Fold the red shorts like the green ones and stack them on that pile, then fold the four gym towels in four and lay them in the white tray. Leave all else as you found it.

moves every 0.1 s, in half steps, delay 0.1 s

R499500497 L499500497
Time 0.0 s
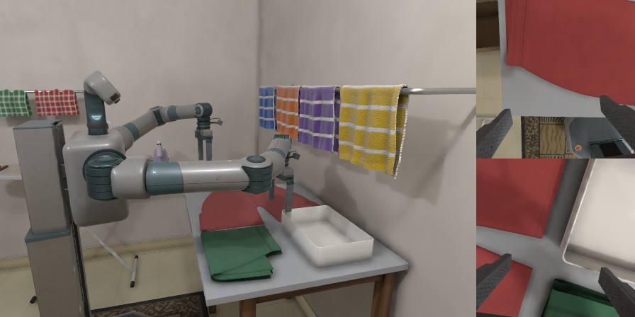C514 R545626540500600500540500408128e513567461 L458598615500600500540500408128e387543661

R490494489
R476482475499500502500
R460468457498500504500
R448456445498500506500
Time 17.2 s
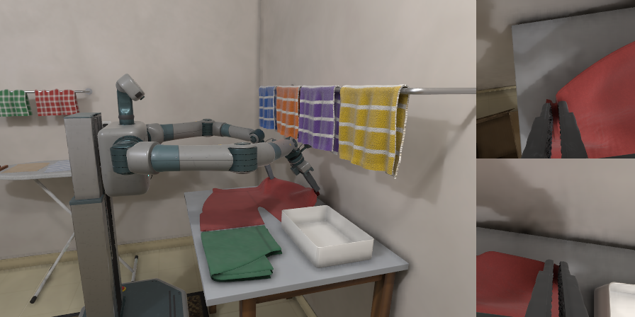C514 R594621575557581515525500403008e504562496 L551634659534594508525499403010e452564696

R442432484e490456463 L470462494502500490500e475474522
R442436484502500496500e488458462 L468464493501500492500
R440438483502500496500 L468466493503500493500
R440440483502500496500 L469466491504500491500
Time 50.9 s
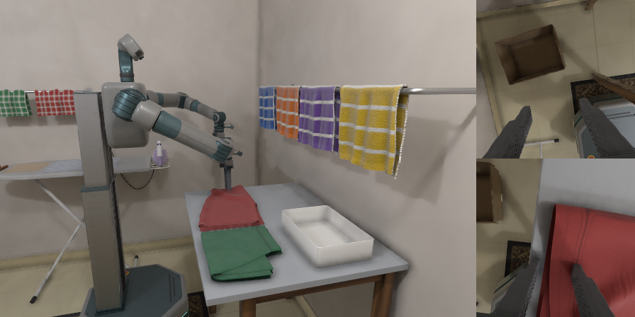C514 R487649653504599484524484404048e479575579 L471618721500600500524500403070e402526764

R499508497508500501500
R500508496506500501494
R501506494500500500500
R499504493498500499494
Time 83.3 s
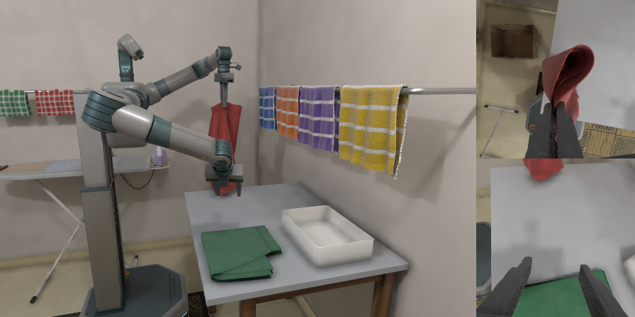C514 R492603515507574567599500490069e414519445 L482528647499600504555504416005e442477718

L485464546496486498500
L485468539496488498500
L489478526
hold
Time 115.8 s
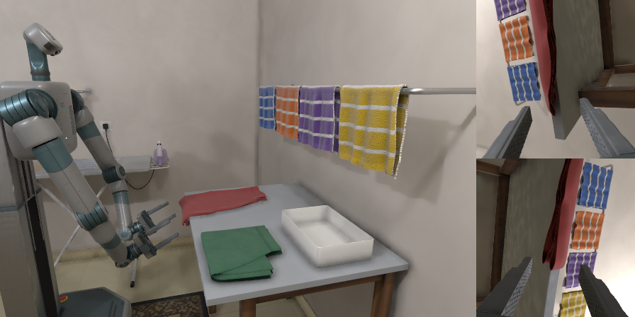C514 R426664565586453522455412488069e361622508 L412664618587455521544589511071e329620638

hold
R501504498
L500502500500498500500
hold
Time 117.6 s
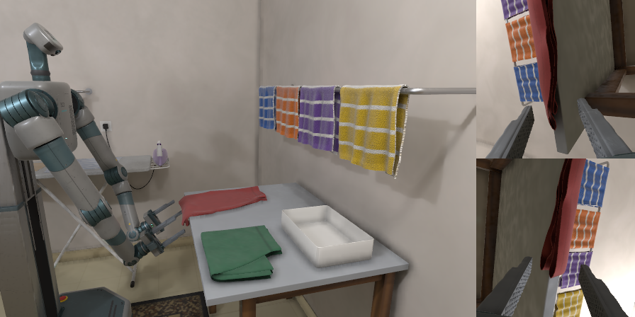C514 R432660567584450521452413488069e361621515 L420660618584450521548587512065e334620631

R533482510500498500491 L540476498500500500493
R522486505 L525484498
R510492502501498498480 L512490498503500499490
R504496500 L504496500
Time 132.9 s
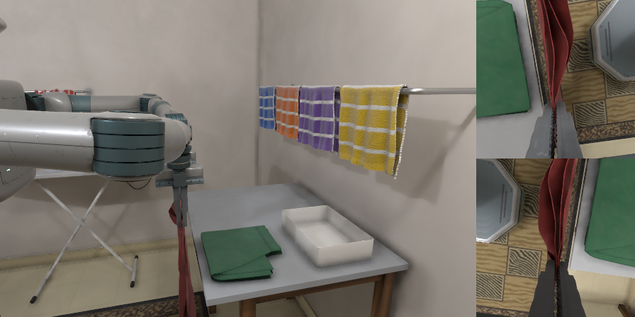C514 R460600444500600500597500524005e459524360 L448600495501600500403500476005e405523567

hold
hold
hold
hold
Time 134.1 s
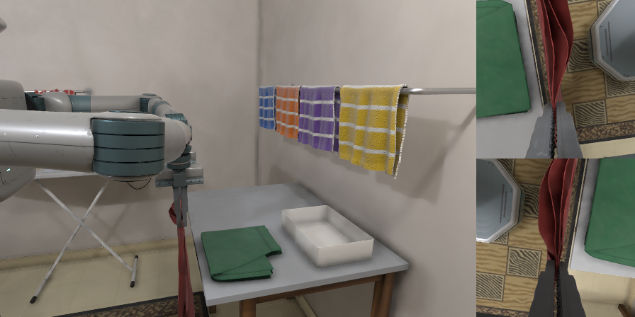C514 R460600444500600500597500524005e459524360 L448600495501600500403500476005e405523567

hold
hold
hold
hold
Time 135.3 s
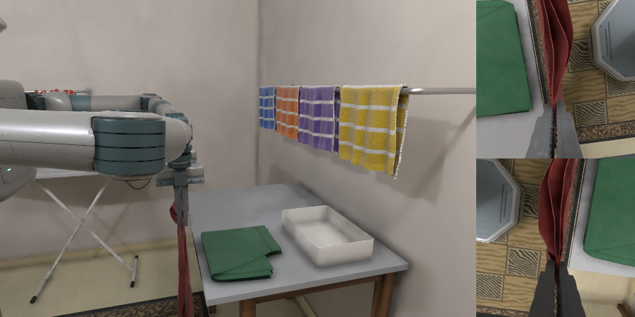C514 R462600445501600500597499524005e461524361 L450600495501600500403501476005e407523568

B534501500
B540501500
B544500501
B547500501
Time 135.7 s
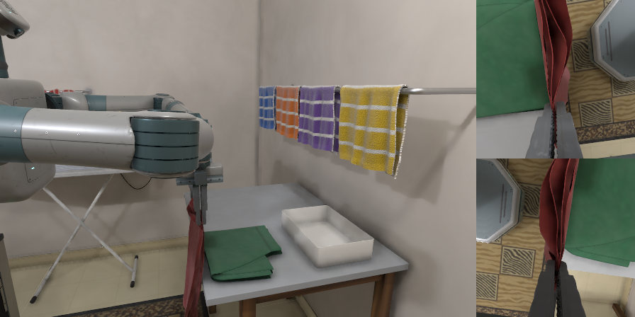C514 R476600449500600500597500524005e474525364 L464600499500600500403500476005e421524571

B550501500
B551501500
L497500501 B550501500
B549500501
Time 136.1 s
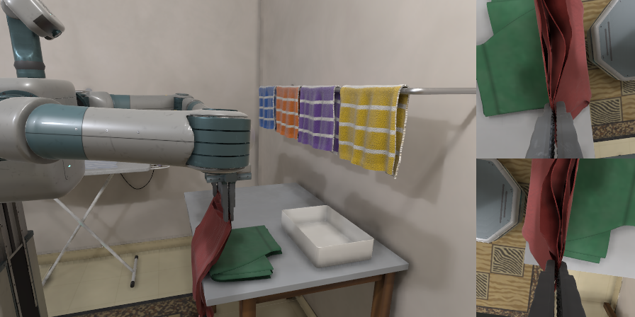C514 R497600454500600500597500524005e495525370 L484600504500600500403500476005e441523577

B546501500
B542501500
B536501500
B530500501
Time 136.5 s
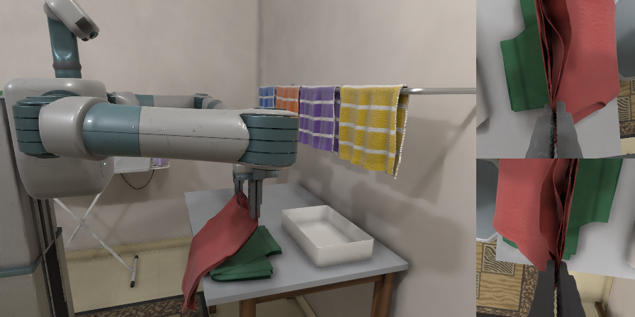C514 R516600459500600500597500524005e514524375 L504600510500600500403500476005e460523582

B524500500
B517500500
B508500500
hold
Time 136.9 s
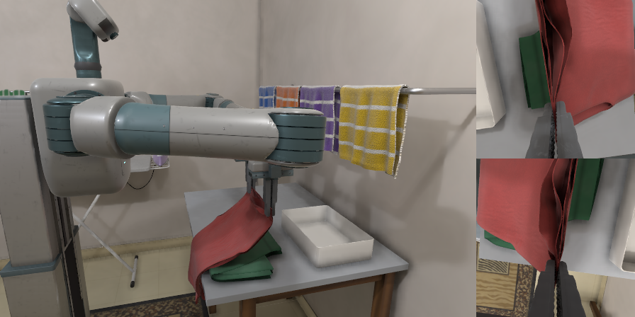C514 R526600462500600500597500524005e525524378 L514600513500600500403500476005e470523585

hold
hold
R506514501498500506500 L506514501498500506500
R515530500496500514500 L515530500496500514500
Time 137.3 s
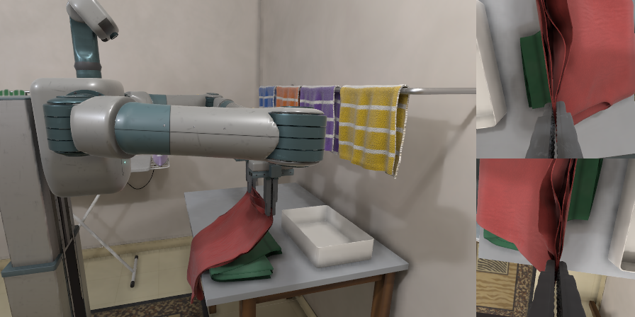C514 R526600462500600500597500524005e525524378 L514600513501600500403501476005e471523585

R522542501496500520500 L522542501496500520500
R522550499495500522500 L524548499495500522500
R524554499494500524500 L522554499494500524500
R522560499493502525500 L522560499493500525500
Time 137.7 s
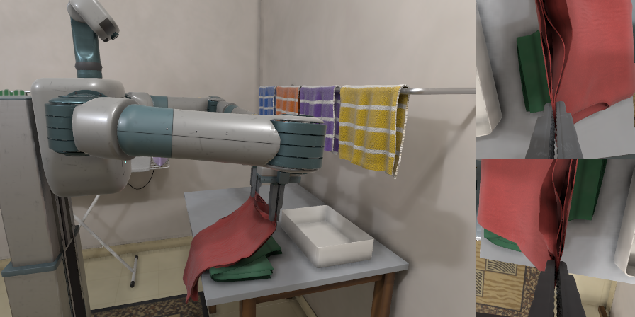C514 R530606462490599497596510524005e525529380 L517606513491600498403490476005e473527582

R523564501492502529500 L522564501492500529500
R523568501492502529500 L523568503492500529500
R523570503492500529500 L523570503492500529500
R521572502493500525500 L521572502493500527500
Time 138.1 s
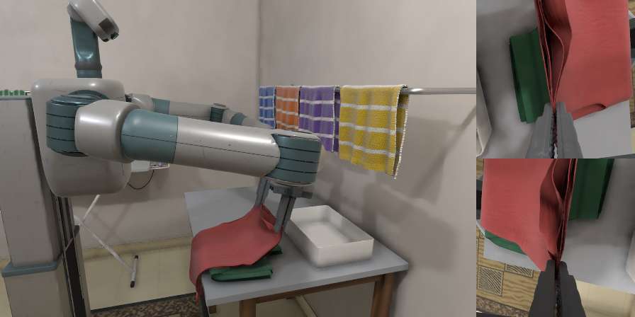C514 R534616462473596493593527523005e525537387 L521616513474596493407473477005e478536575

R516570503494500524500 L518570503494500524500
R516568503495500522500 L514568504495500522500e533548427
R514564504495500522500 L512564503496500520500e530546426
R512560503494500519500 L512560503496500520500e528542419
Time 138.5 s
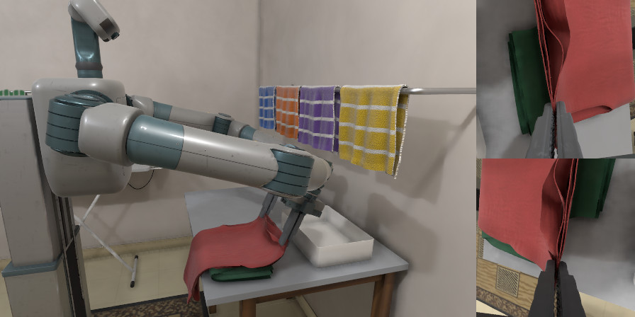C514 R538628463459590490588543521005e524546398 L525628514459591489412458478005e483545564

R507554503495500517500 L507554503497500518500
R506546502494500513500 L506546502496500514500
R502530501497500507500 L502528501499500508500
hold
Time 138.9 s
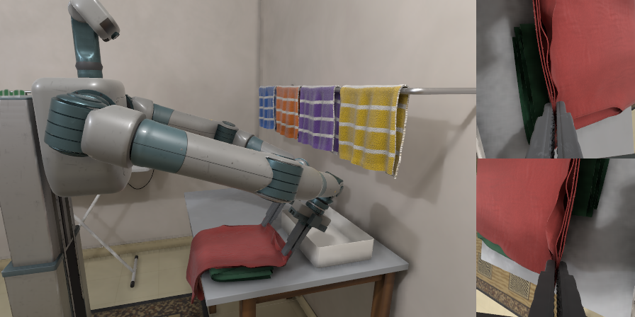C514 R540638464448585488582553520005e521554410 L527638514449585487418447479005e486552552

hold
R496502498 L496504500
hold
hold
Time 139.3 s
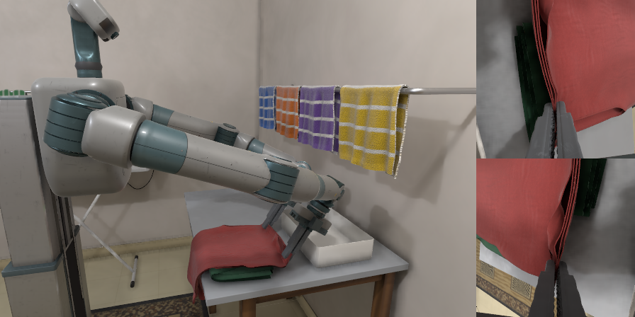C514 R540639464448584487582554520005e520555413 L528639514447584487418446480005e487554549

hold
hold
R498500499
hold
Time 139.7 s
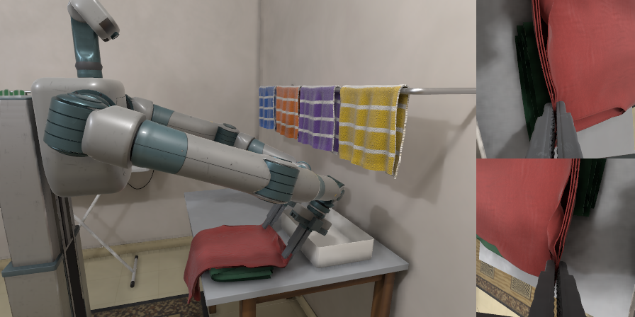C514 R540640464448584487582554520005e520555413 L528639514447584487419446480005e487554549

hold
hold
R498500499499498502510 L496504500500500500510
R498498499500500500508 L497500501500500500507
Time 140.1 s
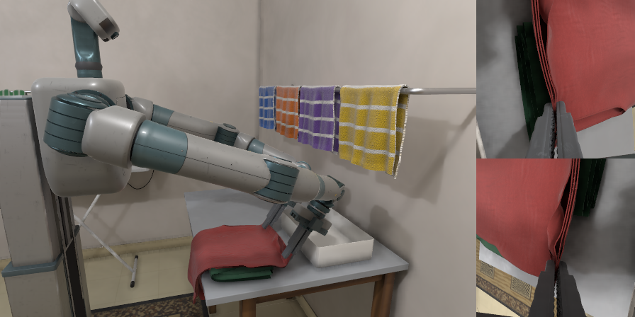C514 R540640464448584487582554520005e520555413 L528639514447584487418446480005e487554549

R500496500500500500512 L498498499500500500517
R502494501 L502490501
R504492502500500500512 L504488500500500500510
R512486503501500498500 L514484504501502498500
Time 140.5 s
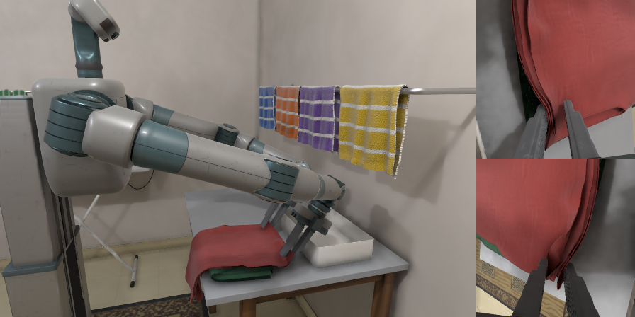C514 R541639464447584487582554520024e520555414 L528639514447584487419446480024e487554549

R524478506502500496503 L523478508502502496503
R532468507502498494500 L533470510501500494500
R535462509501498492506 L535464509501500492507
R530456506503498488500e512458503 L529458508504500486500
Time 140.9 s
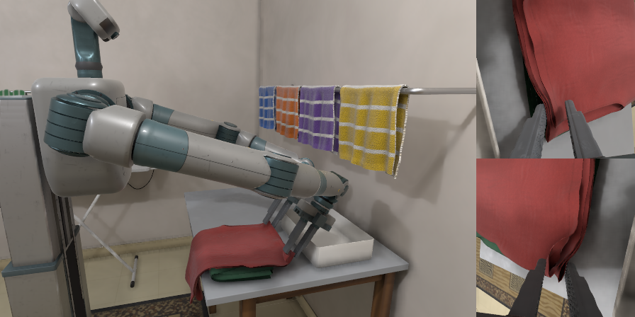C514 R543636465448585488582553520029e521553416 L531636515448585488418447480029e488552547

R524450506504500480509 L521452507507502479509
R518442503507500473500 L517444507508500471500e484442572
R512438503508500466508 L513440506509500465508e481432579
R510440502509500463500 L510442502510500461500e476436577
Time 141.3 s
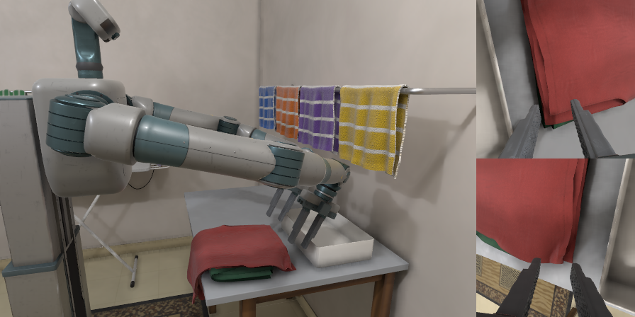C514 R549627466458590489587544522044e524545411 L537627517458590490412457479045e488545553

R506446502510500461506 L506448502510500461505e471440572
R499454502512500462500 L499456502508500460500e468450569
R490462502512500462505 L489462504508500460505
R478466501512500462500 L477468503509500463500
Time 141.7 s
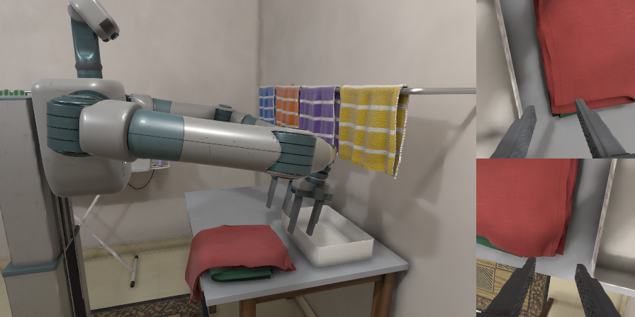C514 R551618467479598494595521524058e526535397 L538618517480598496405480477058e483534567

R469470502511500464504 L469470502509500465504
R461476501510500467500 L462476501507500468500
R460480502508500471503 L460480502506500470503
R461486501507500475500 L460488502505500474500
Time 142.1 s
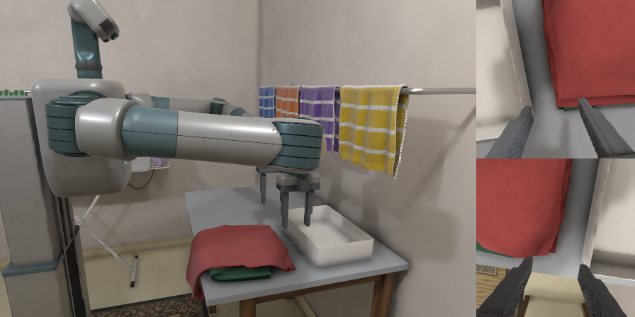C514 R547612467502600500597498525067e526530386 L534613518502600501403502477067e476528578

R462492501507500479500 L465490500505500478500
R474496500504500485500 L474496500504500486500
hold
hold
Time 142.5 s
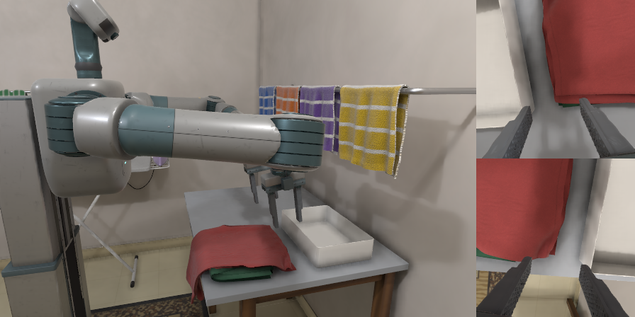C514 R541610467515599503596485524070e526528382 L529611518515599504404516477070e471527584

hold
hold
hold
hold
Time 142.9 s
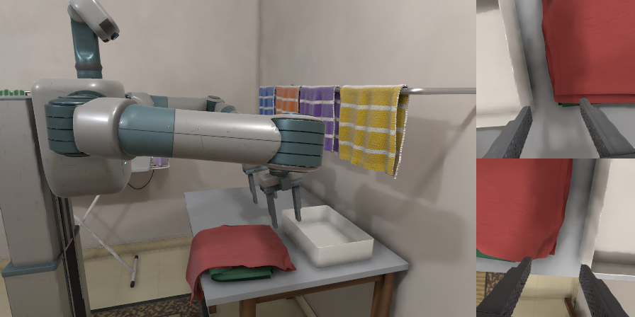C514 R541610467517599504596483524070e526528382 L528611518516599504404517477070e471527585

hold
B495502500
R498500499 B484505500
B471509499
B460513499
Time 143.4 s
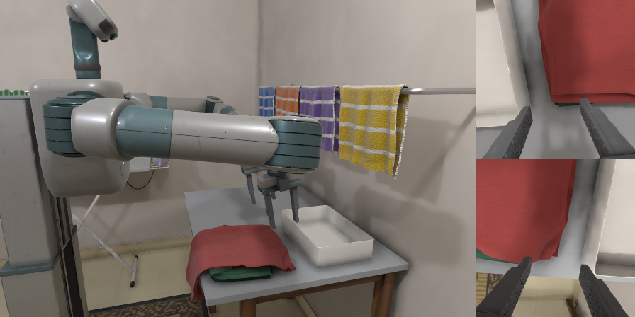C514 R537611468516599504596484524070e523528382 L525611518516599504404516477070e468527585

B451516500
B445518500
B441519499
B439519499
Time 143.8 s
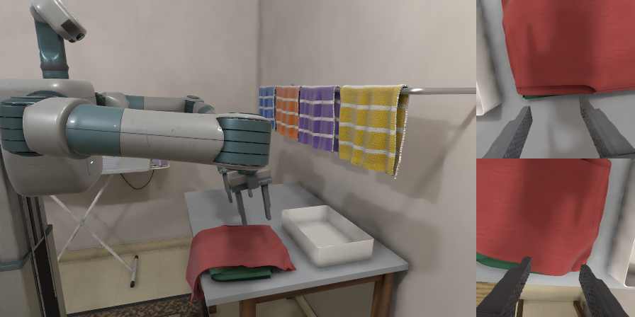C514 R516610469517599504596483524070e502528383 L504610520517599504404517477070e447527587

B439519499
B442518499
B447517499
B454515500
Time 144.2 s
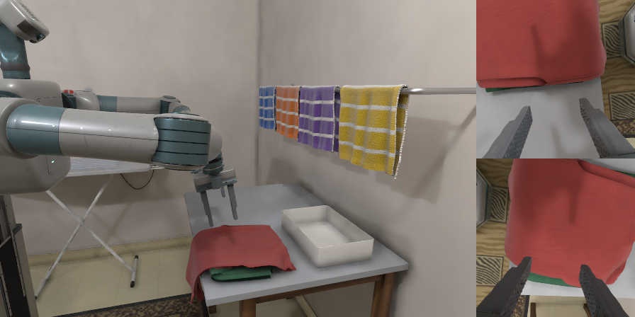C514 R486610470517599504596483524070e474528384 L474610521517599504404517477070e421527588

B464512500
B475508500
B487504500
hold
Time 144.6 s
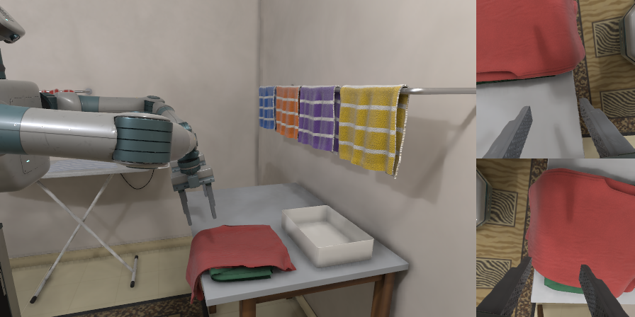C514 R471610472517598504596483524070e457528386 L459610523517599504404517477070e404527589

hold
hold
hold
hold
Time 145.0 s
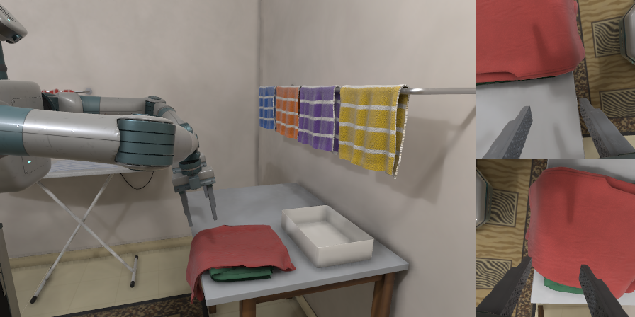C514 R472611471516599504596483524070e456528386 L460611522516599504404517477070e403527589

hold
hold
hold
hold
